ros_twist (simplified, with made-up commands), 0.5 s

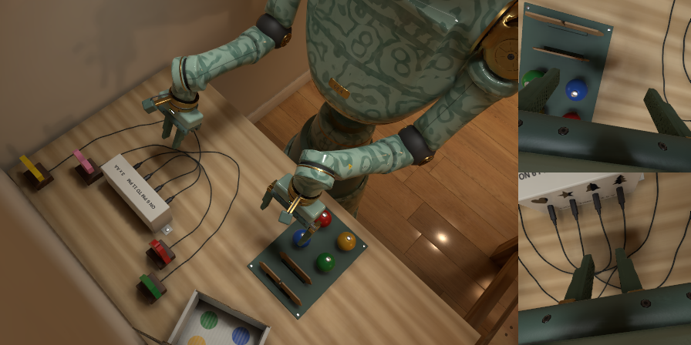R 466 -233 133, 36 0 -93, 0 -100 0, 29. L 423 116 146, 26 0 -96, 0 -100 0, 110. Base. Camera 771 270 1126, -36 -26 -90, -71 70 8

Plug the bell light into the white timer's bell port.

right_twist: {linear: {x: -0.006, y: 0.001, z: 0.001}, angular: {x: 0.01, y: -0.02, z: 0.00}}
right_gripper: {position: 0.029}
left_twist: {linear: {x: 0.000, y: 0.000, z: 0.000}, angular: {x: 0.00, y: 0.00, z: 0.00}}
left_gripper: {position: 0.110}
cmd_vel: {linear: {x: 0.000, y: 0.000}, angular: {z: 0.000}}
